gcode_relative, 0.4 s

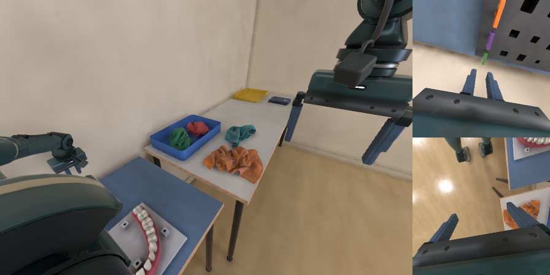R 417 6 493, 0 0 -100, 0 100 0, 110. L 167 831 153, -2 34 -94, -100 -6 0, 23. Base. Camera 103 52 648, 70 49 -52, 58 -82 0

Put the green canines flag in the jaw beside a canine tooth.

T2 G91 G1 X-3.7 Y0.2 Z-44.6 A-0.4 B-0.3 C-0.5 S23.0
